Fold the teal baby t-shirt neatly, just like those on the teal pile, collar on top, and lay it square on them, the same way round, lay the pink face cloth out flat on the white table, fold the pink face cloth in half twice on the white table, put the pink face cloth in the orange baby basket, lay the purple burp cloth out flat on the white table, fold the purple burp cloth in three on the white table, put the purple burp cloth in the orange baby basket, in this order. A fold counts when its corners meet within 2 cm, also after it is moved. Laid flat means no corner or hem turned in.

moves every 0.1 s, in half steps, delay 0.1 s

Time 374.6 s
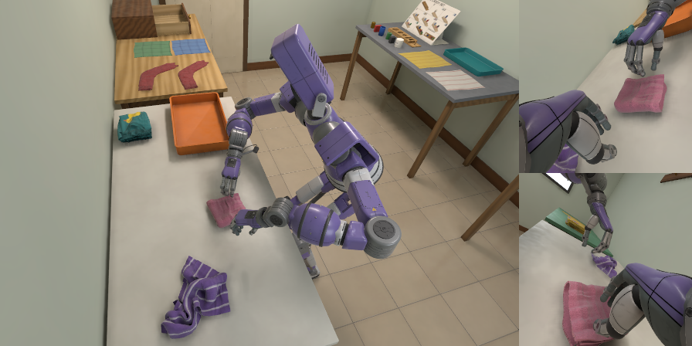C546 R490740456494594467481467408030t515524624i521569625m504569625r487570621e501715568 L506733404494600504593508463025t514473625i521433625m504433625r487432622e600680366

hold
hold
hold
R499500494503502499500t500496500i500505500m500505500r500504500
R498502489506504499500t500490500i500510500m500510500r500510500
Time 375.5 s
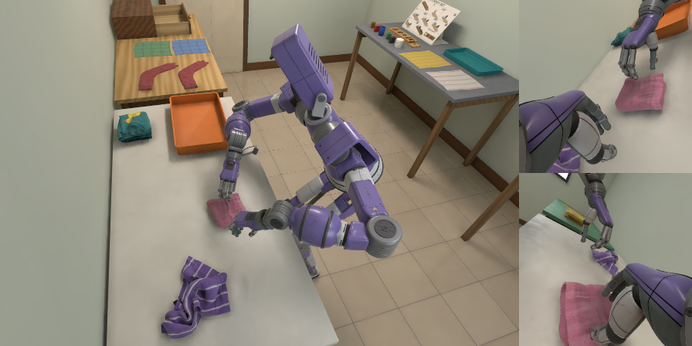C546 R488740453494597474477474406058t515511624i521584625m504584625r488583622e498716561 L506732403493600504592508461025t514473625i521433625m504433625r487432622e600680366

R490510475516510498500t500498500
R493510478514510497500
R494512484512510496500
R496514488512510496500
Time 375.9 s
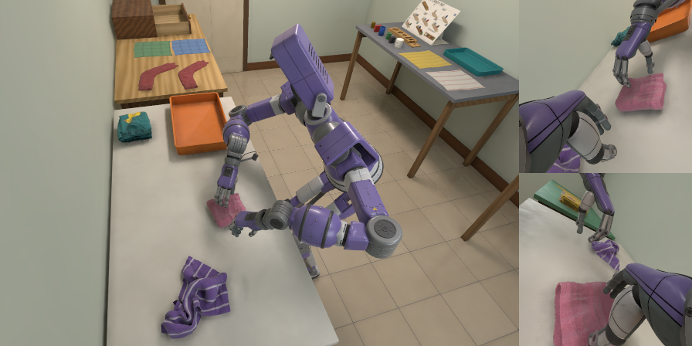C546 R487742448495599485469484406068t515505624i521588625m504588625r487589622e495716551 L506732403493600504592508461025t514473625i521433625m504433625r487432622e600680366

R497518493512508496500e490494475
R499518497512508496500
R499518497512506496500
R501518498509506497500
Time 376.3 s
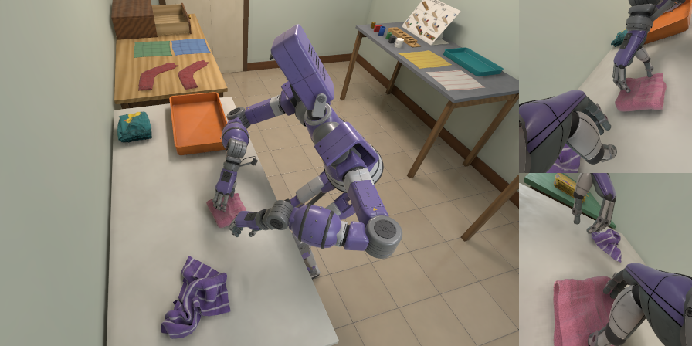C546 R486746447497600494463494407068t515505624i521588625m504588625r487589622e493715545 L506733403493600504592508461025t514473625i521433625m504433625r487432622e600680366

R498518499507504497500
R500512500504502498500
R500506500
hold
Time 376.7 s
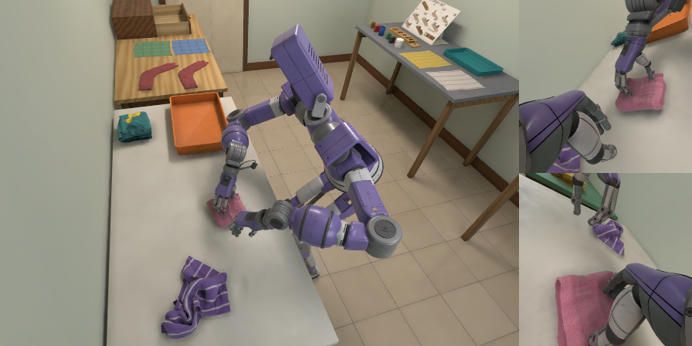C546 R486749447500600500460500408068t515505624i521588625m504588625r487589622e493716543 L506732403493600504592508461025t514473625i521433625m504433625r487432622e600680366

hold
R500502500
hold
R500504500
R500504500
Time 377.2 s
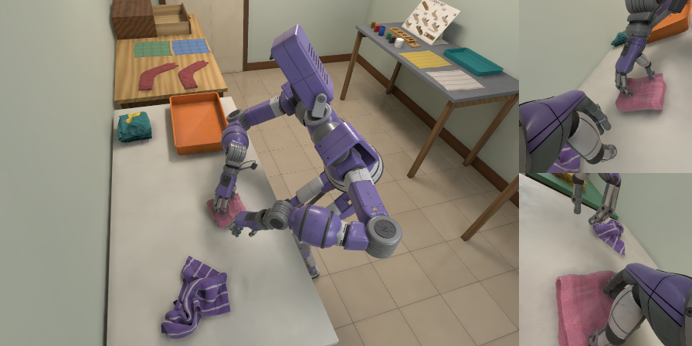C546 R486750447500600500460500408068t515505624i521588625m504588625r487589622e493716543 L506732403493600504592508461025t514473625i521433625m504433625r487432622e600680366

R500504500
R500504500
R500504500
R500504500
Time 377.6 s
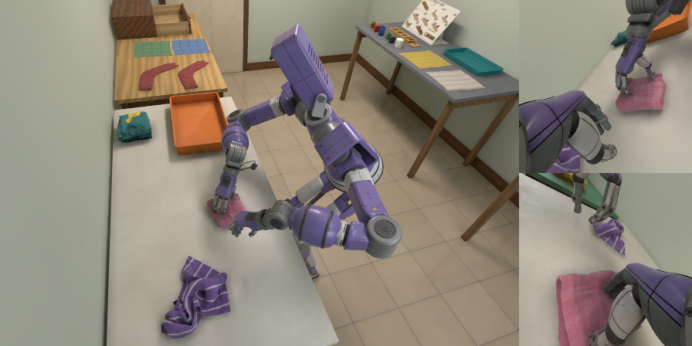C546 R486750446500600500460500408068t515505624i521589625m504588625r487589622e493716543 L506732403493600504592508461025t514473625i521433625m504433625r487432622e600680366

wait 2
R500502500
Ri499500500
Rm501500501
Rt500503500i500497500m500497500r500497500
R500502500t500505500i500495500m500495500r500495500
R500504500t500505500i500495500m500495500r500495500
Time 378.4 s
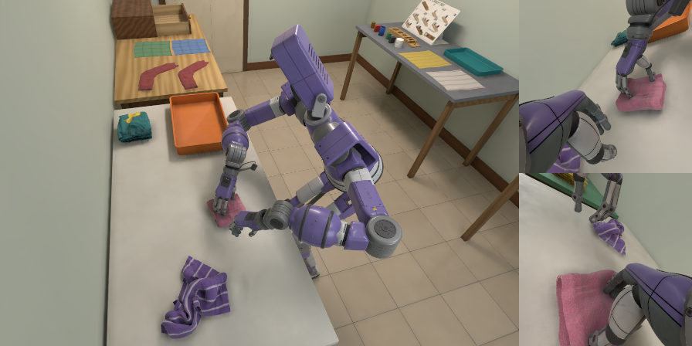C546 R486751446500600500460500408067t515505624i521588625m504588625r487589622e493716543 L506732403493600504592508461025t514473625i521433625m504433625r487432622e600680366

Rt500505500i500495500m500495500r500495500
R500504500t500505500i500495500m500495500r500495500
R500504500t500505500i500495500m500495500r500495500
R500506500t500505500i500495500m500495500r500495500
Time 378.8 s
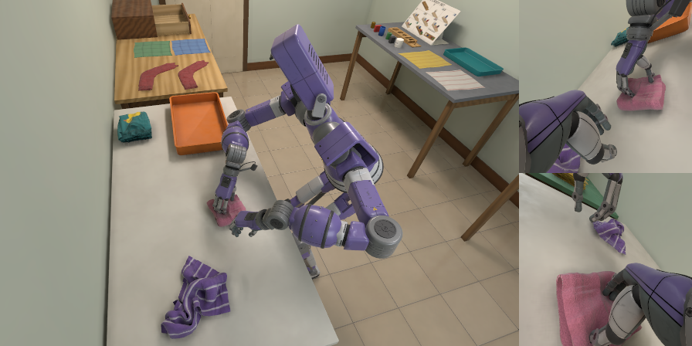C546 R486751446500600500460500408058t515510624i521583625m504583625r487582622e493716543 L506732403493600504592508461025t514473625i521433625m504433625r487432622e600680366

Rt500505500i500495500m500495500r500495500
Ri500495500m500495500r500495500
Rt500505500i500495500m500495500r500495500
Ri500495500m500495500r500495500
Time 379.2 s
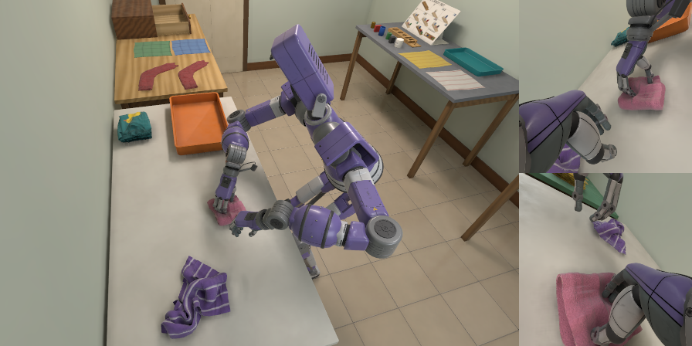C546 R486751446499600500460500408050t515513624i521579625m504578625r487577622e493717543 L506732403493600504592508461025t514473625i521433625m504433625r487432622e600680366

R501506503t500505500i500495500m500495500r500495500
Rt500505500i500495500m500495500r500495500
Rt500505500i500495500m500495500r500495500
Rt500506500i500494500m500495500r500495500
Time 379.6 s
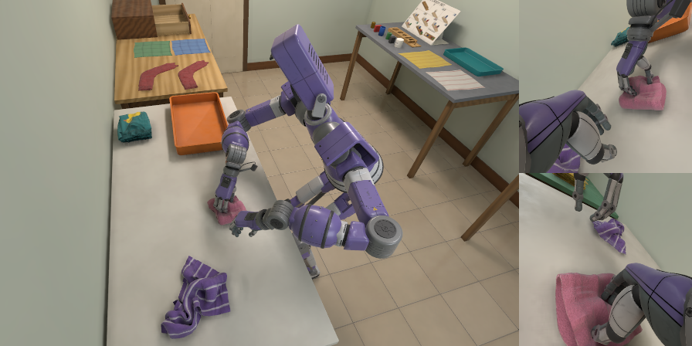C546 R486751446499600500460499408044t515515625i521574626m504573625r487571622e493717543 L506732403493600504592508461025t514473625i521433625m504433625r487432622e600680366

Ri500494500m500494500r500495500
Rt500506500i500494500m500494500r500494500
Rt500507500i500493500m500494500r500494500
Rt500507500i500493500m500494500r500494500
